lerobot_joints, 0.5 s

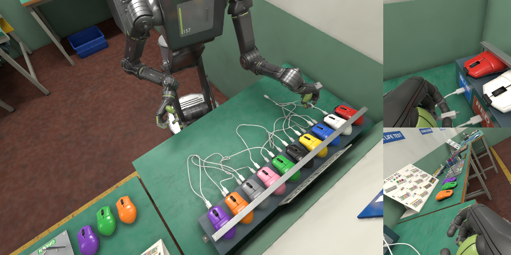R joints -20 25 -24 127 -54 -67 150, 410 -258 101, 92 16 -35, 17 -99 -1, 10, tips 18 29 106, 18 64 107, 6 43 74, -10 40 66, -22 39 60. L joints 29 7 0 88 -36 -94 101, 565 388 100, 50 11 -86, 23 -97 1, 0, tips 16 -35 106, 19 -54 109, 7 -45 64, -10 -43 57, -22 -42 52. Torso joints 455. Base. Camera 853 -285 855, -47 13 -87, 36 93 -5
{"right_j1.pos": -19.6, "right_j2.pos": 24.6, "right_j3.pos": -23.6, "right_j4.pos": 127.4, "right_j5.pos": -54.5, "right_j6.pos": -66.5, "right_j7.pos": 150.2, "right_grip.pos": 10, "right_thumb_x.pos": 17.5, "right_thumb_y.pos": 29.2, "right_thumb_z.pos": 105.9, "right_index_x.pos": 18.1, "right_index_y.pos": 64.0, "right_index_z.pos": 107.2, "right_middle_x.pos": 6.0, "right_middle_y.pos": 43.5, "right_middle_z.pos": 74.4, "right_ring_x.pos": -9.8, "right_ring_y.pos": 40.5, "right_ring_z.pos": 66.1, "right_little_x.pos": -21.7, "right_little_y.pos": 39.2, "right_little_z.pos": 59.9, "left_j1.pos": 28.5, "left_j2.pos": 6.8, "left_j3.pos": 0.4, "left_j4.pos": 88.4, "left_j5.pos": -35.8, "left_j6.pos": -94.2, "left_j7.pos": 101.2, "left_grip.pos": 0, "left_thumb_x.pos": 16.4, "left_thumb_y.pos": -35.3, "left_thumb_z.pos": 105.9, "left_index_x.pos": 18.7, "left_index_y.pos": -54.0, "left_index_z.pos": 108.7, "left_middle_x.pos": 6.8, "left_middle_y.pos": -44.5, "left_middle_z.pos": 63.9, "left_ring_x.pos": -10.3, "left_ring_y.pos": -42.7, "left_ring_z.pos": 57.0, "left_little_x.pos": -21.6, "left_little_y.pos": -41.5, "left_little_z.pos": 51.7, "t1.pos": 454.9, "forward.pos": 0.0, "left.pos": 0.0, "turn_left.pos": 0.0}

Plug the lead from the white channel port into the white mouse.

{"right_j1.pos": -19.7, "right_j2.pos": 24.6, "right_j3.pos": -23.6, "right_j4.pos": 127.4, "right_j5.pos": -54.5, "right_j6.pos": -66.5, "right_j7.pos": 150.2, "right_grip.pos": 10, "right_thumb_x.pos": 17.5, "right_thumb_y.pos": 29.0, "right_thumb_z.pos": 106.0, "right_index_x.pos": 18.0, "right_index_y.pos": 64.1, "right_index_z.pos": 107.2, "right_middle_x.pos": 6.0, "right_middle_y.pos": 43.5, "right_middle_z.pos": 74.5, "right_ring_x.pos": -9.6, "right_ring_y.pos": 40.5, "right_ring_z.pos": 65.9, "right_little_x.pos": -21.2, "right_little_y.pos": 39.3, "right_little_z.pos": 59.5, "left_j1.pos": 31.3, "left_j2.pos": 10.9, "left_j3.pos": -3.3, "left_j4.pos": 83.0, "left_j5.pos": -29.6, "left_j6.pos": -92.9, "left_j7.pos": 104.4, "left_grip.pos": 0, "left_thumb_x.pos": 17.6, "left_thumb_y.pos": -38.4, "left_thumb_z.pos": 103.9, "left_index_x.pos": 20.3, "left_index_y.pos": -48.8, "left_index_z.pos": 105.7, "left_middle_x.pos": 6.8, "left_middle_y.pos": -45.5, "left_middle_z.pos": 63.0, "left_ring_x.pos": -10.6, "left_ring_y.pos": -43.0, "left_ring_z.pos": 56.6, "left_little_x.pos": -21.3, "left_little_y.pos": -41.6, "left_little_z.pos": 51.6, "t1.pos": 455.1, "forward.pos": 0.0, "left.pos": -0.3, "turn_left.pos": 0.0}
